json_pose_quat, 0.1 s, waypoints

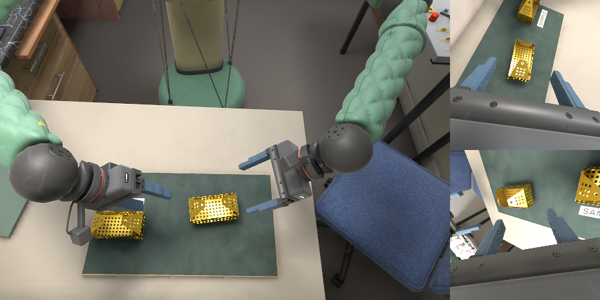R 949 -169 161, 0 59 -81, 0 -81 -59, 70. L 949 37 160, 0 -77 -64, -100 0 0, 90. Camera 1158 -60 723, -47 9 -88, 14 99 3
{"right": {"position": [0.949, -0.169, 0.161], "rotation": [0.308, -0.951, 0.002, -0.001], "gripper": 0.070}, "left": {"position": [0.949, 0.037, 0.160], "rotation": [0.300, 0.639, -0.642, 0.299], "gripper": 0.090}}

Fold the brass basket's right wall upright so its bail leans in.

{"done": true}
